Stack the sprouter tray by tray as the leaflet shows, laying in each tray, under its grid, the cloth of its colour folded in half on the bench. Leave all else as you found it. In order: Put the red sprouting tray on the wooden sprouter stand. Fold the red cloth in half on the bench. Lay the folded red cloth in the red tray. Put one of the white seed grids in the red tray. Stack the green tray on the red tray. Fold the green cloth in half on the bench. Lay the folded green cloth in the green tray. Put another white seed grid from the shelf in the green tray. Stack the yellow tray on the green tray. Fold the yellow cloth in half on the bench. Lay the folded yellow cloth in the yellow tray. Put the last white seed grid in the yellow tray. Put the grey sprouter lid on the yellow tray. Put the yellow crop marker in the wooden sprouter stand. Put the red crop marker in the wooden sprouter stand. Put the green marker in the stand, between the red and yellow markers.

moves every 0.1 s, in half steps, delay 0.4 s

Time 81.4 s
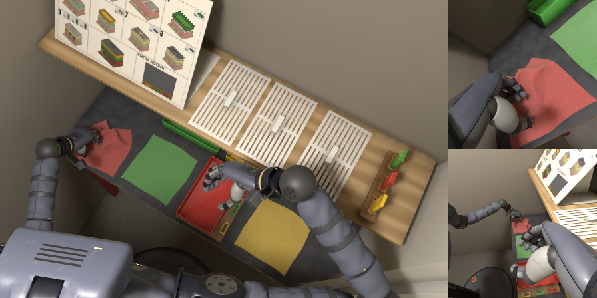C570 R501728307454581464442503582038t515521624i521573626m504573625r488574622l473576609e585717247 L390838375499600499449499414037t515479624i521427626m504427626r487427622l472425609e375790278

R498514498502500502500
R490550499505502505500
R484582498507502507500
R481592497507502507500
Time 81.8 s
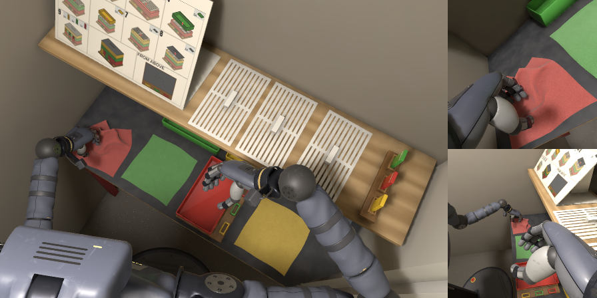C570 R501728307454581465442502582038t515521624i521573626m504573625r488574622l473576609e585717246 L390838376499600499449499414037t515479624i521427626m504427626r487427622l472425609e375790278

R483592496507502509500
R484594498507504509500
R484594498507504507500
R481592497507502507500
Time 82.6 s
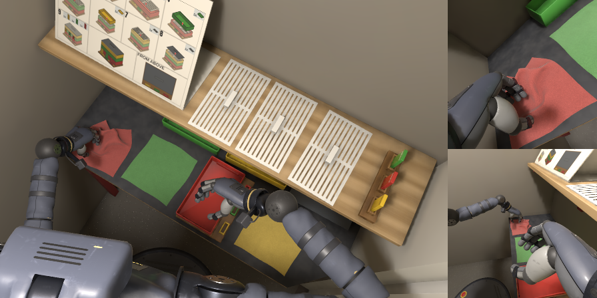C570 R494761307445579473445490583038t515521624i521573626m504573625r488574622l473576609e585709240 L390838376499600499449499414037t515479624i521427626m504427626r487427622l472425609e375790278

R458574506509504505500e481578511
R455552511509502493500e484558529
R454532517508500483500
R462520518505500481500
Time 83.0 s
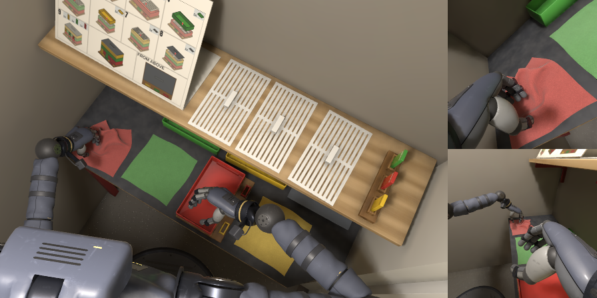C570 R488780307439576479447481583038t515521624i521573626m504573625r488574622l473576609e583726241 L390838375499600499449499414037t515479624i521427626m504427626r487427622l472425609e375790278

R482510513
R497502505501502496500
hold
hold
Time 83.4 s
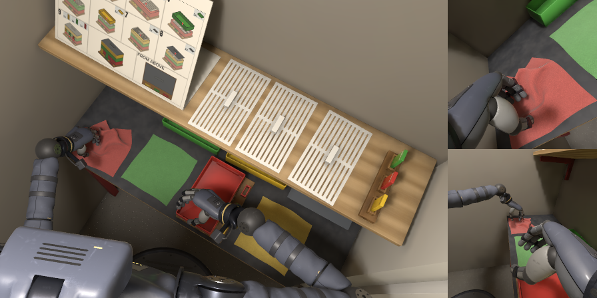C570 R479791309443581484447479582038t515521624i521573626m504573625r488574622l473576609e579741246 L390838375499600499449499414037t515479624i521427626m504427626r487427622l472425609e375790278

R469514521504500487500
R440526545507500477500
R428526563508502475500
R431522567506502475500
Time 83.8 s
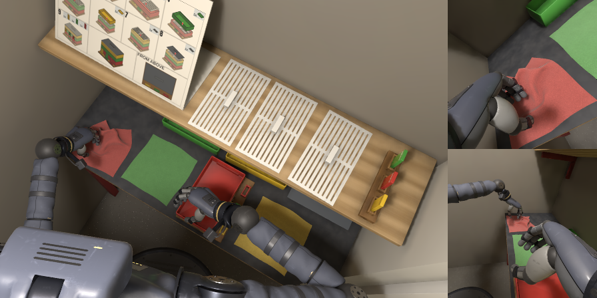C570 R478791311446583485447480582038t515521624i521573626m504573625r488574622l473576609e578745248 L390838375499600499449499414037t515479624i521427626m504427626r487427622l472425609e375790278

R433518566506502475500
R435516566507500477500
R435514568507500479500
R433512568505502481500
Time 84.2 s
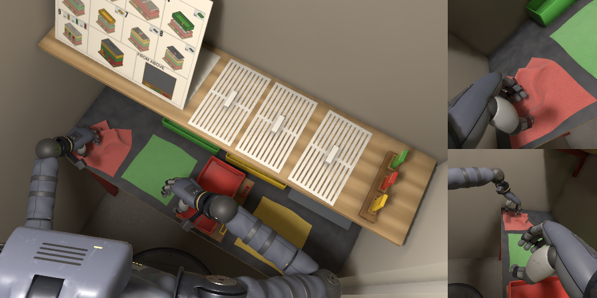C570 R466797320459590489444485582038t515521624i521573626m504573625r488574622l473576609e567761257 L390838376499600499449499414037t515479624i521427626m504427626r487427622l472425609e375790278

R433510568505502481500
R435510570505500481500
R437506570506500483500
R437504570506500483500
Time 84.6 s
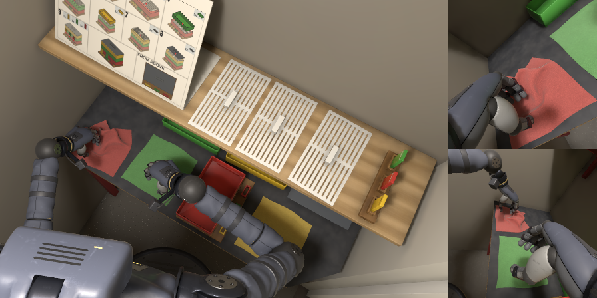C570 R453800335474596493443491582038t515521624i521573626m504573625r488574622l473576609e548773275 L390838375499600499449499414037t515479624i521427626m504427626r487427622l472425609e375790278

R437504570506500483500
R439502569506502485500
R449502556506502487500e436474548
R463500540505500491500
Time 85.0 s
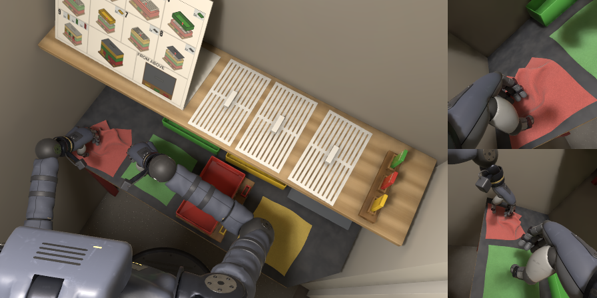C570 R439802350488599496442496582038t515521624i521573626m504573625r488574622l473576609e529775291 L390838375499600499449499414037t515479624i521427626m504427626r487427622l472425609e375790278

R483498521
hold
R502500500
hold
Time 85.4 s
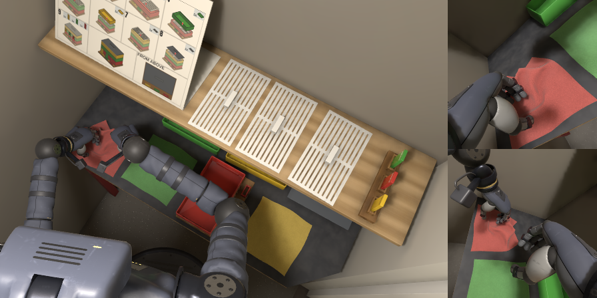C570 R428803364499600499442500582038t515521624i521573626m504573625r488574622l473576609e512770304 L390838376499600499449499414037t515479624i521427626m504427626r487427622l472425609e375790278

hold
R500504500
R500510500e498510500 L500498500e498508500
R500518498e498518500 Le498518500
